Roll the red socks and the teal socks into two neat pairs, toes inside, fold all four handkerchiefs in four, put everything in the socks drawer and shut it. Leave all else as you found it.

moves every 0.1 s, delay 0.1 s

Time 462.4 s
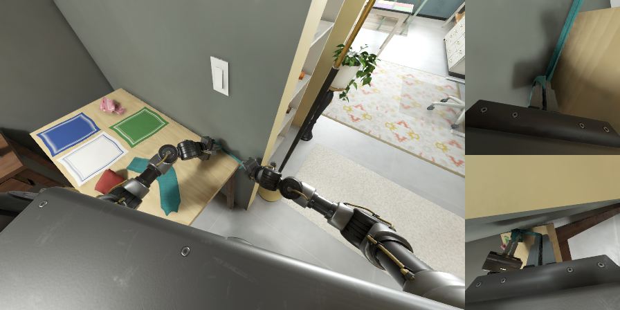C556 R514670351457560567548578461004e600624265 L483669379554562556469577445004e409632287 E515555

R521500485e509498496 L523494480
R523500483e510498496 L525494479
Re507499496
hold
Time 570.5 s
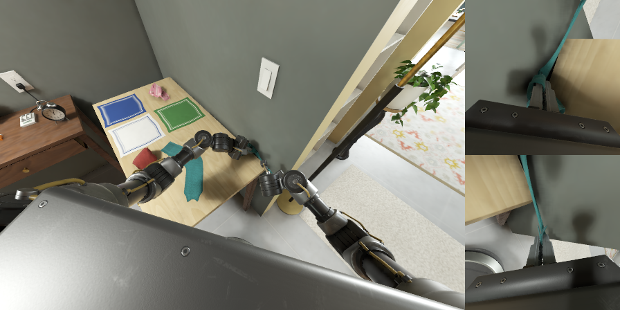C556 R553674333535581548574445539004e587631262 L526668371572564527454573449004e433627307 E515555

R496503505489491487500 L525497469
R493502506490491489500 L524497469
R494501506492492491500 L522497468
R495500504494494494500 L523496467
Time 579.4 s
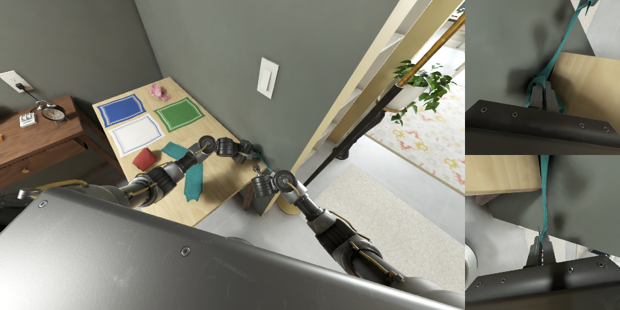C556 R555674330550575544553434553004e581633260 L531669366572564526454573449004e434628305 E515555

hold
R515504484 L502497497
hold
hold
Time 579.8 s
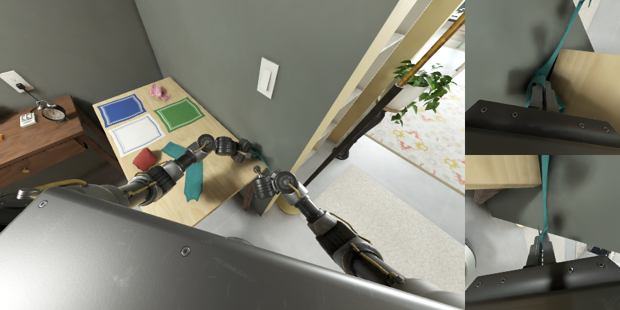C556 R556674329551574544552433553004e581633260 L530669367572564526454573449004e434628306 E515555

hold
R507503493497504498500 L511497485
R500503502499504500500 L520497475
R496503507500503501500 L524497469
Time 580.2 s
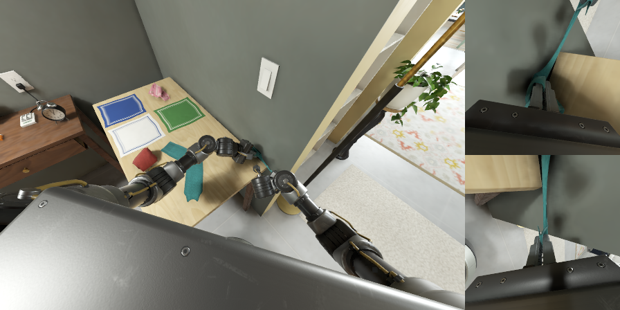C556 R554674332550574544553433552004e580632263 L533668363572564527454573449004e435629304 E515555

R493502510501501502500 L524498469
R492501510501500502500 L524498467e512509484
R492500508501500502500 L525497465
R495498503 L525496464
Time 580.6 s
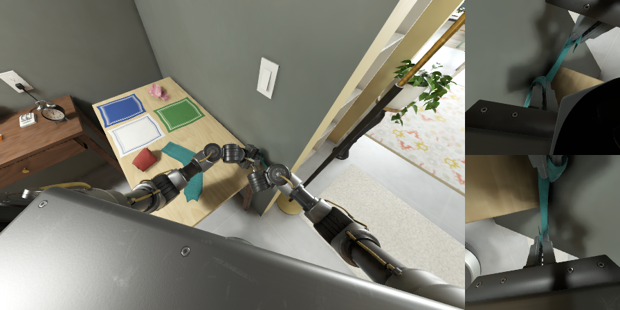C556 R550676338548575546555434551004e580627270 L537669358569565532456572447004e438633298 E515555

R498497500501499501500 L525496465
L522496467
hold
hold
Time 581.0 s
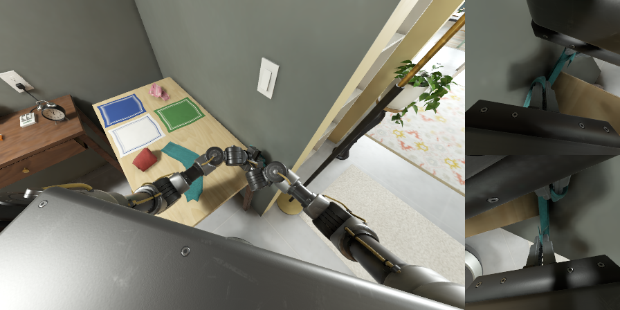C556 R548676339547575546556434551004e579626271 L538669357568565534457572446004e439633296 E515555

hold
hold
R512498483499501499500 L513496479
R521498472497502497500 L505496489
R526498466496502495500 L500496496
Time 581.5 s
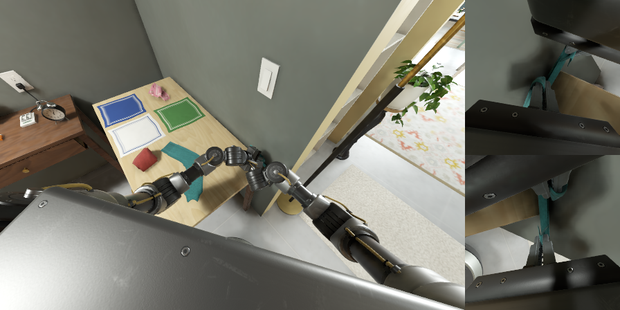C556 R550676336548576545556435551004e580630266 L538669358569565532456572447004e438632298 E515555

R526498467496502494500 L495496502
R525501470496503494500e501516470 L493497506
R525502472496504494500e499514473 L493497507
R523503474495505495500e499511477 L495497505
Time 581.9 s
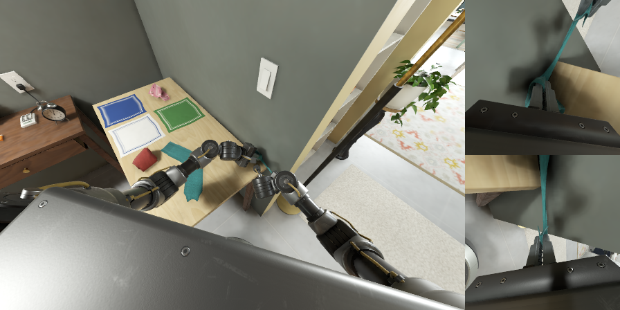C556 R556674329549575544553434553004e582634258 L534669363572564527454573449004e435629303 E515555

R521503476495505495500e500507482 L497496502
hold
R516504482
hold
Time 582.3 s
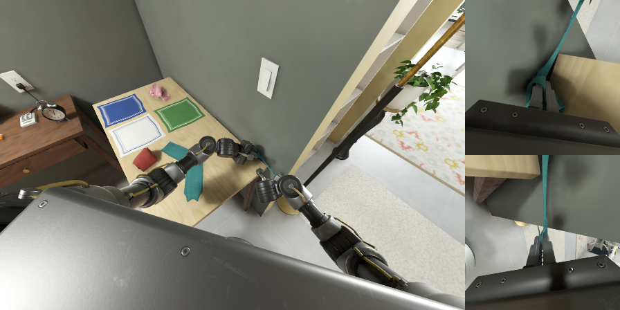C556 R558674326550574544552433554004e584635256 L532669365572564526454573449004e435629304 E515555

L502497496
hold
R511503487496505497500 L507497490
R505503496498505499500 L516497480
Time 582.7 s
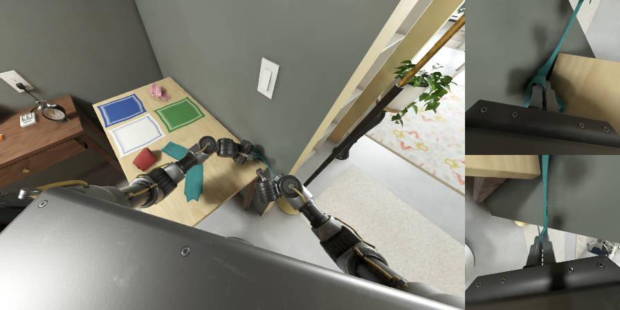C556 R558674326550574544552433554004e584634257 L532669365572564527454573449004e435629304 E515555

R500503503499504500500 L522497472
R495503508500502501500 L524497469
R492502509501501502500 L524498468
R492501508501501502500 L525497466
